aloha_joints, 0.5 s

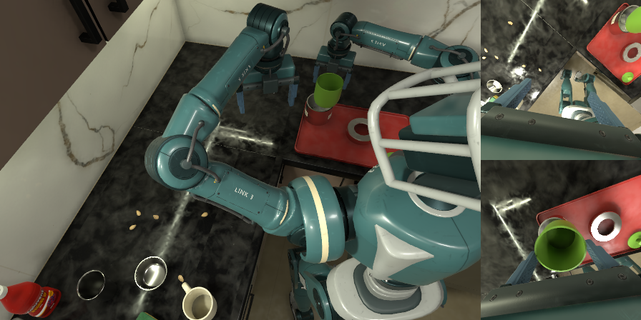R joints 104 2 -103 50 -71 90 -102, 571 -11 192, 0 0 -100, -52 -86 0, 92. L joints -11 132 46 107 -41 101 -137, 326 260 394, 0 0 -100, 0 -100 0, 110. Torso joints 396. Base. Camera -166 356 927, 54 -2 -84, -14 -99 -7
[-0.190, 2.301, 0.800, 1.868, -0.717, 1.756, -2.383, 1.00, 1.823, 0.029, -1.797, 0.879, -1.238, 1.566, -1.780, 0.83, 0.396, 0.000, 0.000, 0.000]

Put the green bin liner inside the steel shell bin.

[-0.190, 2.301, 0.800, 1.868, -0.717, 1.756, -2.383, 1.00, 1.708, -0.035, -1.830, 0.793, -1.290, 1.478, -1.803, 0.78, 0.396, 0.000, 0.000, 0.000]
